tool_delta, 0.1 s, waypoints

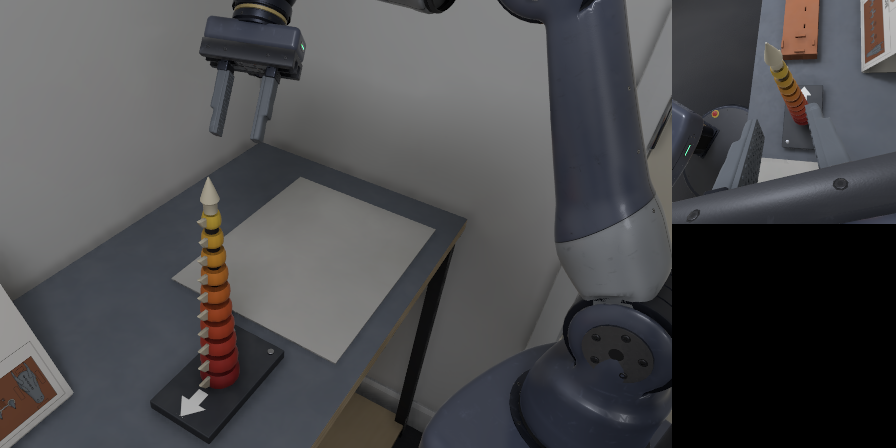R -89 312 589, -13 76 -64, -98 2 21, 39. Base. Camera 661, 5 60 80, 100 -8 0

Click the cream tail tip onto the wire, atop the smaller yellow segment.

R492499472500500500500 B500501500
